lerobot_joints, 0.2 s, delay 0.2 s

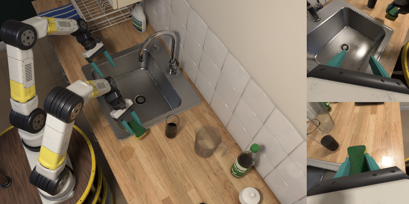R joints -36 27 -2 118 128 -64 137, 511 -78 1003, 23 -60 -77, -93 -37 0, 48. L joints 37 17 4 109 33 61 60, 525 292 1036, 25 -56 -79, -92 -39 -1, 80. Camera 264 -692 2337, 25 45 -86, 88 -47 1
{"right_j1.pos": -35.7, "right_j2.pos": 26.5, "right_j3.pos": -2.2, "right_j4.pos": 118.3, "right_j5.pos": 127.7, "right_j6.pos": -64.0, "right_j7.pos": 137.4, "right_grip.pos": 44, "left_j1.pos": 37.3, "left_j2.pos": 17.0, "left_j3.pos": 3.8, "left_j4.pos": 108.9, "left_j5.pos": 33.2, "left_j6.pos": 60.8, "left_j7.pos": 59.8, "left_grip.pos": 72}

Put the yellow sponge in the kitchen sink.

{"right_j1.pos": -36.6, "right_j2.pos": 28.2, "right_j3.pos": -1.4, "right_j4.pos": 114.0, "right_j5.pos": 129.3, "right_j6.pos": -66.6, "right_j7.pos": 136.0, "right_grip.pos": 43, "left_j1.pos": 37.3, "left_j2.pos": 16.9, "left_j3.pos": 3.8, "left_j4.pos": 109.0, "left_j5.pos": 33.2, "left_j6.pos": 60.8, "left_j7.pos": 59.8, "left_grip.pos": 72}
